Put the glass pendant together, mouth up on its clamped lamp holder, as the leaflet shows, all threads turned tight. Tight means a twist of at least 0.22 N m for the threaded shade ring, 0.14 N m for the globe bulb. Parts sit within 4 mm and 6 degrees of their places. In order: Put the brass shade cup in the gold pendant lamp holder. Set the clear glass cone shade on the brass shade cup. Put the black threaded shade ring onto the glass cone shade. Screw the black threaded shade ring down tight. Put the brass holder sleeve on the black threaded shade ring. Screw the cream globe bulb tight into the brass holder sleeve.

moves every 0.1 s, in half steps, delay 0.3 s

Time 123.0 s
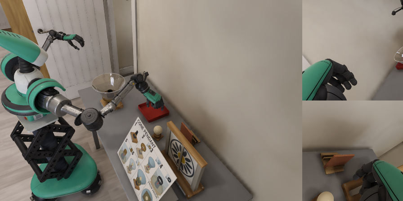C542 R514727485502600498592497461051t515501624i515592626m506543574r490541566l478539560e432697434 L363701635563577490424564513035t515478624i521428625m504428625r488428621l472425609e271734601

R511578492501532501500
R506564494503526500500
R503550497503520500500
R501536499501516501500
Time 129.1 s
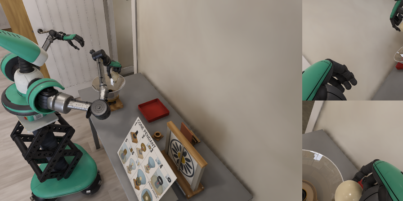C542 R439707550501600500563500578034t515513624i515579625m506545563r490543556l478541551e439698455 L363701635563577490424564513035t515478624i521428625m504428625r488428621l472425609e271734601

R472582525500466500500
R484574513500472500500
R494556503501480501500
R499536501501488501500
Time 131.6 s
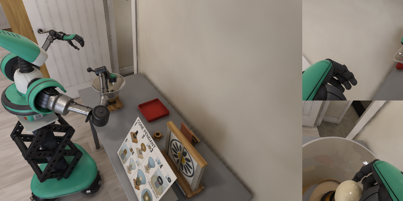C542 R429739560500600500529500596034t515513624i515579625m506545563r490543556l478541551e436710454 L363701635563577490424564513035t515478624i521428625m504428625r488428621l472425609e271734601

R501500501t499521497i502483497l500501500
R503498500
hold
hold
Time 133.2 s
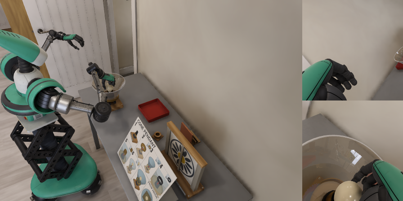C542 R429740559499600500589500546037t514509624i516578625m506545563r490543556l478542551e435716470 L363701635563577490424564513035t515478624i521428625m504428625r488428621l472425609e271734601

R499498501500404500500t501494500i500509500m500499505l500500503
R497498500501398499500t500496500m500500506r500500505l500499504
R497498500503398500500t500499500i499503500m500500506r500499503l501498506
R497496500503400500500t500502500m500500505r500498506l501498504
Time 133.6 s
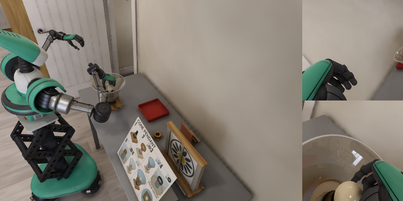C542 R429741560499600499570501572043t515506624i516583625m506545564r490542557l478541552e436713460 L363701635563577489424564513035t515478624i521428625m504428625r488428621l472425609e271734601

R499496501503400500500m500499505r500499505l501500502
R499496501501400501500r500500504l501500502
R497498500501400501500r500500502
R497500500501400501500m500500502
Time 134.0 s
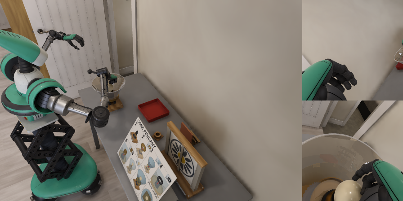C542 R429741560501600499495501600047t515504624i515588625m506544572r490540564l478540558e436711453 L363701635563577490424564513035t515478624i521428625m504428625r488428621l472425609e271734601

R499500499501400501500e504502566
R499500499503400500500t500503500i500497500
R499500499501400499500t500504500i500496500m500500501
R499502499501406499500t500510500i501491500m500500498r500500498l500500498
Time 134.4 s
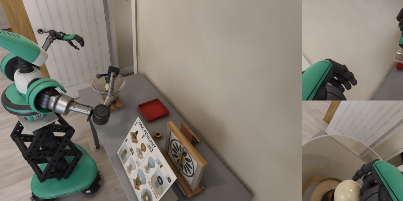C542 R428740560500600500437500578046t515505624i515588625m506543574r490540566l479540559e437712464 L363701635563577490424564513035t515478624i521428625m504428625r488428621l472425609e271734601

R499502499500438500500t500516499i501485499m500500497r500500497
R499500499500472500500t501520498i502481498m500500497r500500497l501500497
R499498499499494499500t500518498i501483498m500500497r500500497
R500498500499510499500t501520497i502482497m500500497r500500497l501501498
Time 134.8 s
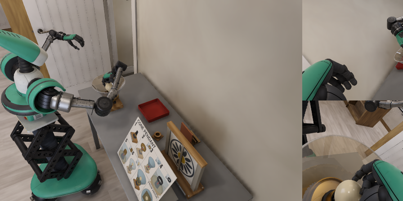C542 R428740559499600501402499521036t515512624i515581625m506543573r490540565l479540558e436711479 L363701635563577490424564513035t515478624i521428625m504428625r488428621l472425609e271734601

R500498500500544500500m500500497r500500497l500500498
R500500500500578500500i501482497m500500497r500500497l500500498e508504425
R500500500500596500500m500500497l500500498
R501498501500600500500m500500497r500501498l500501498
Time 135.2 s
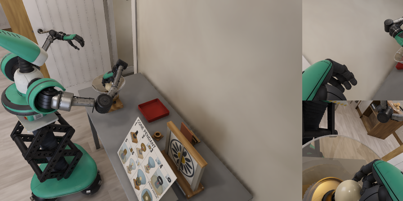C542 R428741559500600500402500521033t515514624i516579625m506543569r490540561l479540555e436712477 L363701635563577490424564513035t515478624i521428625m504428625r488428621l472425609e271734601

R501498501500600500500
R503500503500600500500m500501498r500501498l500501498
R503500503500600500500
R501500501500600500500
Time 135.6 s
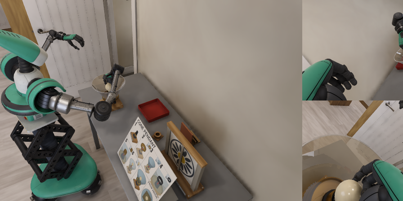C542 R428741559500600500438500578033t516514624i515579625m506543565r490540558l479541553e437712460 L363701635563577490424564513035t515478624i521428625m504428625r488428621l472425609e271734601

R501502501500600500500m500501499r499502499
R504502501499600501500
R504502501499600501500
R504502501500602500500t500515498i501487498
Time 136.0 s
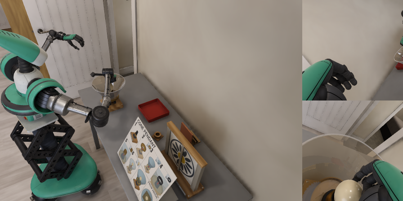C542 R428741559500600500505500600033t516513624i515578625m506545563r490541556l478541551e436710452 L363701635563577490424564513035t515478624i521428625m504428625r488428621l472425609e271734601

R506502500500602500500t500505500i500496500
R506502500497596500500t501500500i500501500r500499500e498516583
R504502501497562500500t501500500i500502500
R503502500497518500500t501500500i500503500
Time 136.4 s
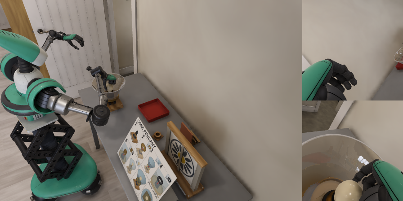C542 R429741559500600501569499572035t515512624i515578625m506545563r490543556l478541551e436714462 L363701635563577490424564513035t515478624i521428625m504428625r488428621l472425609e271734601

R503502500497464500500t501500500i500504500
R500500500497424500500t501498500i500507500m500499502r500500501l500499501
R499500499499404499500t499495500i500508500m500499505r500499504l501498503
R499500499500400500500m500500506l501498505
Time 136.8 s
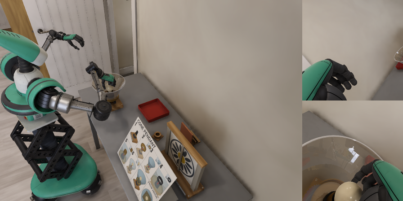C542 R429741560499600501588500547040t516508624i515580625m506545563r490542556l478541551e436714467 L363701635563577489424564513035t515478624i521428625m504428625r488428621l472425609e271734601

R497498500500398500500t499498500m500500506r500499506
R499498501501398501500t499501500m500500505
R500498500501400501500m500499505r500500504l500500502
R500500500501400501500t500501500r500500502
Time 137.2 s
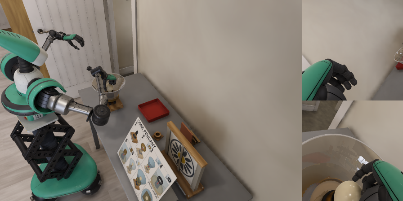C542 R429741560500600500540500592048t515504624i515588625m506545568r490541560l479539555e436711454 L363701635563577490424564513035t515478624i521428625m504428625r488428621l472425609e271734600

R499498499501400501500r500500502l500500502
R497500500501400501500r500500502e505506554
R497500500503400500500m500500501l501500502
R499500499501400499500t500503500i500496500
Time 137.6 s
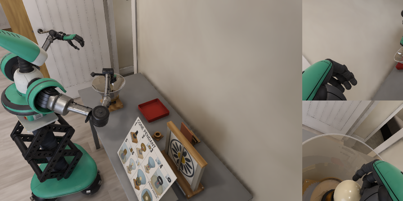C542 R429741559500600499461501592046t515505624i515589625m506543573r490540565l478539558e436711457 L363701635563577490424564513035t515478624i521428625m504428625r488428621l472425609e271734600

R499500499500400500500
R499500499500406500500t501509500i501491500m500500498r500500498l500500499
R499500499500438500500t501515499i501485499m500500497r500500497l500500497
R499500499500474500500t501520498i502481498m500500497r500500497
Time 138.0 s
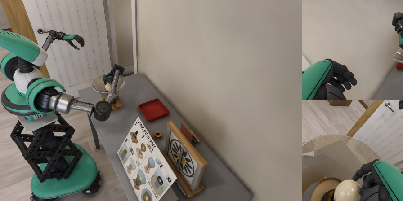C542 R428741559500600500414500551044t515506624i515586625m506543574r490540566l479539559e437712472 L363701635563577490424564513035t515478624i521428625m504428625r488428621l472425609e271734601

R501500499500494497500t500518498i501483498m500500497r500500497l501501497
Rt500519497i501481497m500500497r500500497
R500500500500500500500m500500497r500500497l501501498
R500500500m500500497r500500497l500500498
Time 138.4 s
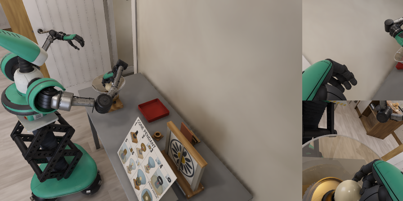C542 R428741559499600500401499516033t516513624i515579625m506543571r490540563l479539557e436711480 L363701635563577489424564513035t515478624i521428625m504428625r488428621l472425609e271734601

Rm500500497l500500498
R500498500499506499500m500500497r500501497l500500498
R500498500499542499500e507500462
R501500501500580500500m500501498l500501499
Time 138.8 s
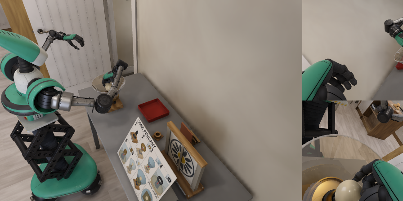C542 R428741559499600500401499515033t515514624i514579625m506543566r490540559l479540553e436711480 L363701635563577490424564513035t515478624i521428625m504428625r488428621l472425609e271734601

R501500501500600500500r499501499l500501499
R501500501500604500500
R501500501500604500500
R503500503500604500500i503481497m500501499r500501499l500501499e498482432
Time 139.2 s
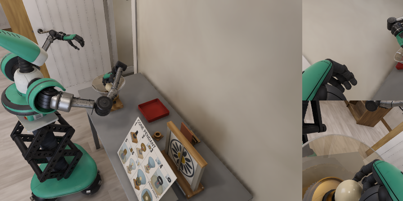C542 R428741559500600500419500559033t516514624i514579625m506544563r490541557l479541552e437712468 L363701635563577489424564513035t515478624i521428625m504428625r488428621l472425609e271734601

R503500503500602500500
R503500503500602500500
R503502500499604501500
R504502501499606501500
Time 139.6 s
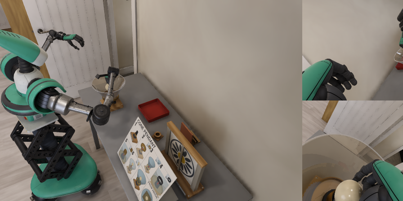C542 R428741559500600500472500596034t516513624i516578625m506545563r490542556l478542551e437709453 L363701635563577489424564513035t515478624i521428625m504428625r488428621l472425609e271734601

R504502501499604501500
R504502501500604500500t500516498i500487498
R506502500497606500500t501506500i500496500
R504502499497600500500t501500500i500501500
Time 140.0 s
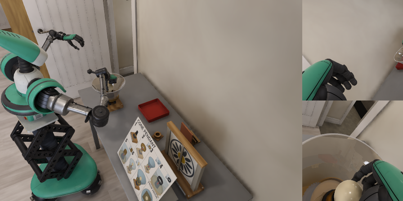C542 R429741559499600500552500585035t515512624i516577625m506545562r490542556l478542551e437710456 L363701635563577490424564513035t515478624i521428625m504428625r488428621l472425609e271734601

R503502500497564500500t501500500i501502500
R503502500497518500500t501500500i500503500
R503502500497464500500t501500500i500504500e506484469
R500500500499424499500t501497500i500507500m500499502r500499501l500499501
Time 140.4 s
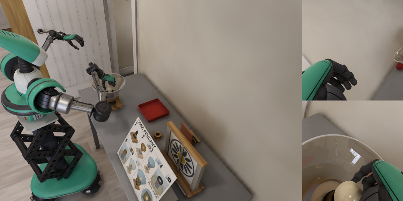C542 R429741559500600501592500540038t515509624i516578625m506545562r490542556l478542551e436715471 L363701635563577490424564513035t515478624i521428625m504428625r488428621l472425609e271734601

R499500499500404500500t500495500i500508500m500499505r500497503
R497500500500400500500t499496500i499506500m500500506r500499506l501498505
R499498501500400500500t499499500m500500506r500499505l501499503
R499498501501400501500m500500506l501499506
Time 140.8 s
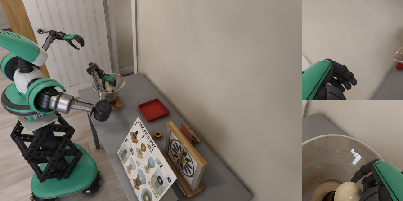C542 R429741560500600500575500566044t516506624i516584625m506545564r490542557l478541551e437712460 L363701635563577490424564513035t515478624i521428625m504428625r488428621l472425609e271734601

R499498501501400501500t500502500m500499505r500500502
R499498499501400501500r500500502l500499504
R499498499501402501500r500500502
R499498501501402501500m500500502r500500502
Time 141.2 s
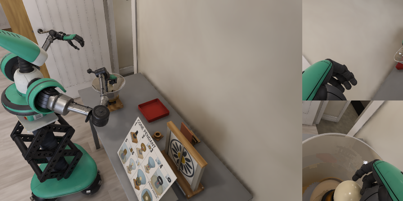C542 R429741560500600499504501600047t515504624i515588625m506544572r490540563l479539558e436709453 L363701635563577490424564513035t515478624i521428625m504428625r488428621l472425609e271734601

R499500501501400501500
R499500499501400501500t500504500i500496500e504502572
R499500499503402500500i500495500m500501500
R499500499501408499500t500510500i500490500m500500498r500501498l501501498
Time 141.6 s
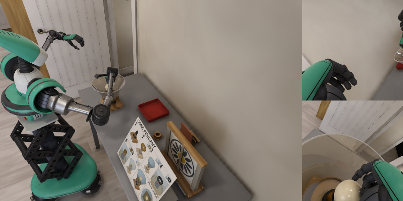C542 R428741560500600500437500578046t515505624i515588625m506543574r490540565l478539560e437711461 L363701635563577490424564513035t515478624i521428625m504428625r488428621l472425609e271734601

R499500499501438499500t501516499i501485499m500500497r500500497l501500497
R499500499500474500500t501520498i501481498m500500497r500500497l501500497
R499500499499496499500i501483498m500500497r500500497l501500497
R499500499499510499500t501519497i502481497m500500497r500500497
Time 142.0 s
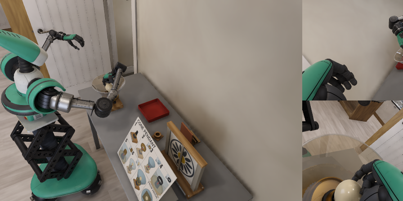C542 R428741559499600500405499531036t515512624i515581625m506544573r490540564l479539559e437711476 L363701635563577490424564513035t515478624i521428625m504428625r488428621l472425609e271734601

R500500500499542499500t501520497m500500497r500500497l500500498
R501500501500578500500m500500497r500501497l500500498
R501500501500596500500m500500497l500500498e503496412
R503500500500598500500
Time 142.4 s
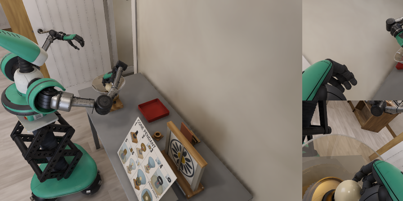C542 R428741559500600500405500531033t514513624i515579625m506544569r490540560l479539555e437711474 L363701635563577490424564513035t515478624i521428625m504428625r488428621l472425609e271734601

R501500501500598500500i501482497m500500497r500501498l500501498
R501500501500598500500
R501500501500598500500
R501502501499598501500t502520497m500501499r499501499l500501499
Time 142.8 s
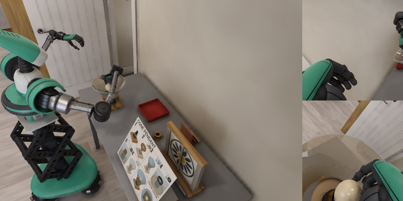C542 R428741559500600500453500588033t515513624i516579625m506544565r490541558l479540553e437709457 L363701635563577490424564513035t515478624i521428625m504428625r488428621l472425609e271734601

R501502501499600501500
R504502501500600500500
R504502501500600500500
R504502501499600501500t502515498i501487498r500501500
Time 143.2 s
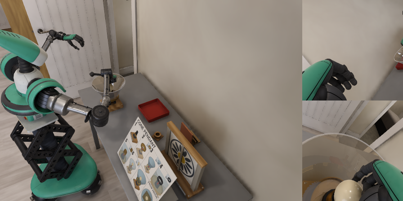C542 R429741559500600500513500599034t515513624i516578625m506545563r490542556l478541551e437708452 L363701635563577490424564513035t515478624i521428625m504428625r488428621l472425609e271734601

R504504501497600500500t500506500i500496500r500501500
R504504501497594500500t500501500i500501500r500499500
R503502500497562500500t500501500i500503500r500499500e497508559
Rt501500500i500503500
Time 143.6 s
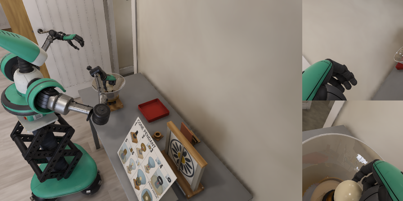C542 R429741559499600501575500567035t515511624i515577625m506545563r490543556l478541551e437712464 L363701635563577490424564513035t515478624i521428625m504428625r488428621l472425609e271734601

Rt501500500i500503500
Rt501497500i500506500m500499502r500500501l500499501
Rt501495500i500508500m500499506r500498503l501498503
Rt501495500m500498507r500499506l501499505
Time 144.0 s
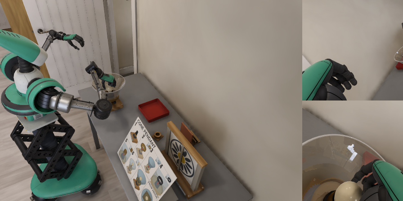C542 R429741559500600501593500536040t514508624i515581625m506545563r490542556l478541551e436713471 L363701635563577490424564513035t515478624i521428625m504428625r488428621l472425609e271734601

Rt501499500m500499507r500499504
R500500500500480500500t500501500m500500505l500500502
R499500501500442500500r500500502l500500502
R499500501500412500500m500501503r500500502
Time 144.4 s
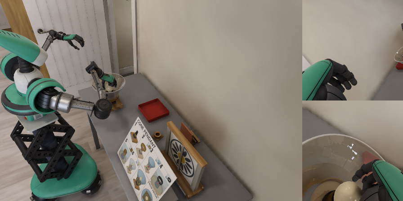C542 R429741559500600500593500536047t515503624i515588625m506543570r490540561l479540555e436713471 L363701635563577490424564513035t515478624i521428625m504428625r488428621l472425609e271734601

R497500500500402500500r500500502
R497500500503402500500m500501503r500500502l500500502
R497500500503402500500r500500502
R499500501501400501500m500500503r500500502e499482470
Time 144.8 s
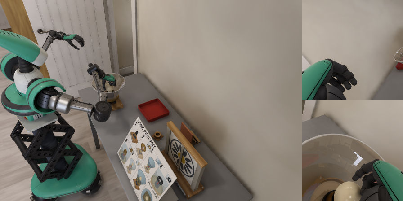C542 R429741560500600499569501573047t515504624i515588625m506543573r490540563l478540557e437711459 L363701635563577489424564513035t515478624i521428625m504428625r488428621l472425609e271734601

R499500501501400501500l501500501
R499500501501402501500
R497500500501402501500
R497500500501402501500
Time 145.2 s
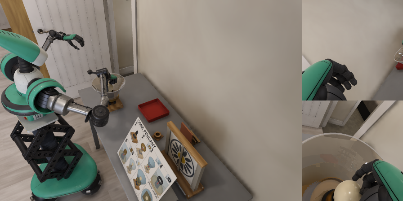C542 R429741559500600499504501600047t515504624i515588625m506543574r490540565l478539559e437707452 L363701635563577490424564513035t515478624i521428625m504428625r488428621l472425609e271734600

R497502500503402500500m499501501
R497502500501402499500t500502500i500498500m500501500
R497502497501400499500t500507500i500492500m500500499r500500499l500500499
R497500497500420500500t500512500i500487500m500500497r500500497l500500497
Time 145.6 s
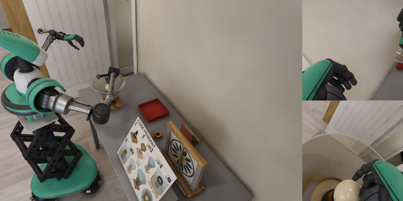C542 R428741560500600500438500579046t515504624i515588625m506543575r490540566l479539560e437710462 L363701635563577490424564513035t515478624i521428625m504428625r488428621l472425609e271734600

R499500499500458500500t501518499i501482499m500500497
Rt501519498i501482498m500500497r500500497l501500497
Rt501520497i502482497m500500497r500500497
R500500500499524499500i502481497m500500497l501501498e504494479
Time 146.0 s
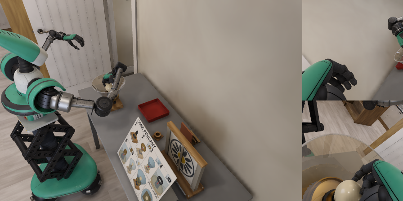C542 R428742559499600501404499527034t515512624i515579625m506544572r490540563l479539557e437711476 L363701635563577489424564513035t515478624i521428625m504428625r488428621l472425609e271734600

R501500501499562499500m500500497r500500497l500500498
R501500501500588500500m500500497l500500498
R501500501500598500500m500500497r500501497l500500498
R501500501500598500500
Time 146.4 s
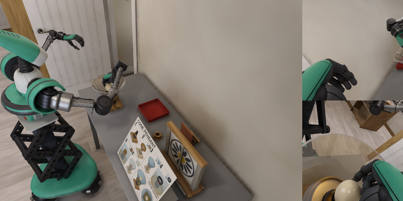C542 R428742559500600500408500538033t515513624i516579625m506544569r490540561l479540555e437710471 L363701635563577489424564513035t515478624i521428625m504428625r488428621l472425609e271734600

R501500501500598500500m500500497l500501498
R501500501499598501500r499501499
R501500501499598501500
R503502500499598501500t500520497i501482497m500501499r500501499l500501499
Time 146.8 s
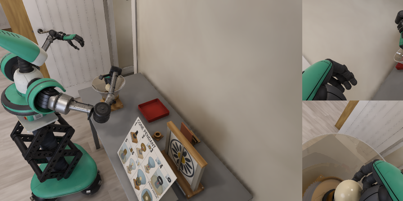C542 R428742559500600500462500592033t516513624i516578625m506544565r490541557l479540552e437709455 L363701635563577490424564513035t515478624i521428625m504428625r488428621l472425609e271734600

R503502500500598500500
R504502501500600500500e505506537
R504502501497600500500
R506502500497600500500t501510499i501491499
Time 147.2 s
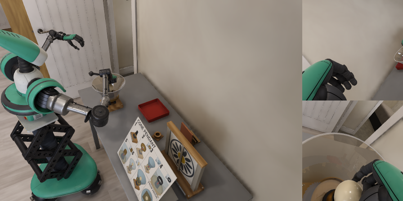C542 R429742559500600500531500595034t515513624i516578625m506545563r490542556l478542551e436708452 L363701635563577490424564513035t515478624i521428625m504428625r488428621l472425609e271734600

R506504500497600500500t501500500i500501500
R506502500497578500500t501500500i500502500
R503502500497540500500t501500500i500503500
R500502500497488500500t501500500i500503500
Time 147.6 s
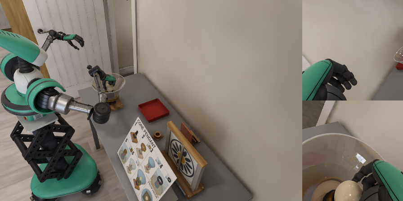C542 R429742559500600501580500559035t514511624i516577625m506545563r490542556l478542551e437712466 L363701635563577490424564513035t515478624i521428625m504428625r488428621l472425609e271734601

R500502500497434500500t501500500i500503500e506480441
R500500500497398500500t501495500i500509500m500499504r500500503l500499503
R499498499500386500500t500495500m500499506r500499504
R497498500501386501500m500500506r500497504l501498506
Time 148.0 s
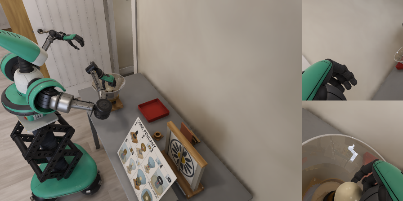C542 R429742560500600501588500547040t515508624i516580625m506545563r490542556l478542551e437712466 L363701635563577489424564513035t515478624i521428625m504428625r488428621l472425609e271734601

R499498501501388501500t499500500m500500506r500499505l500499503
R499498501503390500500t500501500m500500505r500500504l500500503
R500498500503390500500t500502500i499500500m500500504r500501503l500500502
R500498500501390501500r500500502
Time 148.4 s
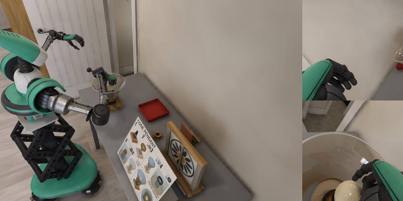C542 R429742560500600499528501596048t515503624i516588625m506544569r490540561l479540556e437708453 L363701635563577490424564513035t515478624i521428625m504428625r488428621l472425609e271734601

R497498500501388501500m500500502r500500502l500500501
R497500500501386501500t500504500i500496500l501499502e504508581
R499500499501384501500t500506500i500495500m500500501l501499501
R499500499500402500500t501511500i501490500m500500498r500500498l501500499
